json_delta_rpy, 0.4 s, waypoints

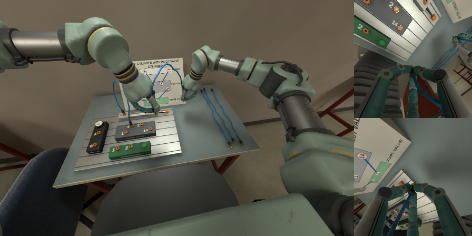R 623 -151 149, 18 23 -96, -94 -23 -24, 8, tips 0 -13 146, 9 5 146, -11 7 147. L 442 17 262, 8 -31 -95, 92 -33 18, 8, tips 0 11 146, 11 -6 146, -11 -6 146. Base. Head -10 48. Camera 104 -15 574, 66 -12 -75, -17 -98 0

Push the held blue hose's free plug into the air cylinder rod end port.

{"right": {"position": {"x": -6.0, "y": 172.9, "z": 8.1}, "rotation": {"roll": 3.3, "pitch": 10.1, "yaw": -15.0}, "grip": 0.00, "thumb": {"thumb_x": 0.0, "thumb_y": 12.0, "thumb_z": -5.6}, "index": {"index_x": -13.1, "index_y": -6.8, "index_z": -8.0}, "middle": {"middle_x": 14.8, "middle_y": -9.9, "middle_z": -8.8}}, "left": {"position": {"x": -16.3, "y": 135.6, "z": -45.2}, "rotation": {"roll": -9.3, "pitch": -0.6, "yaw": 12.9}, "grip": 0.00, "thumb": {"thumb_x": 0.0, "thumb_y": -11.0, "thumb_z": -5.5}, "index": {"index_x": -12.8, "index_y": 7.4, "index_z": -7.1}, "middle": {"middle_x": 12.7, "middle_y": 8.1, "middle_z": -7.4}}, "base": {"forward": 0.1, "left": 0.0, "turn_left": 0.0}}
